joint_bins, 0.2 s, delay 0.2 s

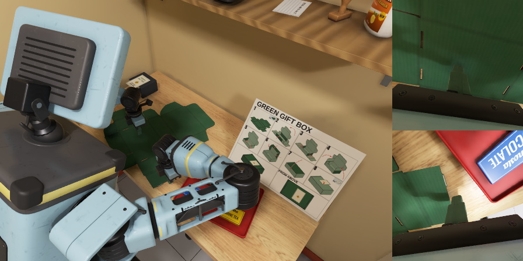R joints 116 36 -106 124 78 -76 112, 384 -127 31, 1 0 -100, -37 -93 0, 0. L joints 100 37 -83 101 75 -89 41, 504 166 30, 0 0 -100, -37 -93 0, 0. Torso joints 386. Base. Camera -6 -534 902, 56 40 -72, 58 -81 0

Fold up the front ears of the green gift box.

127 124 129 123 129 128 127 0 126 126 127 124 127 130 127 1 128 128 128 128
